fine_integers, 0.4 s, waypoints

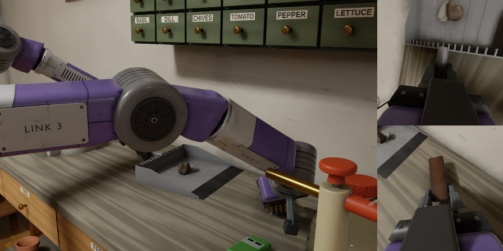R 720 -257 35, 58 51 -64, 76 -63 18, 44. L 703 188 42, 52 -16 -84, -85 -17 -50, 29. Camera 37 -693 403, 66 71 -24, 73 -69 0
71994,-25735,3540,-23661,-12256,-12195,4440,70255,18802,4224,-21065,18539,-7565,2935

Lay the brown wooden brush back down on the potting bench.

71999,-25727,3459,-23699,-12288,-12153,7240,70320,18833,4235,-20967,18497,-7560,6035
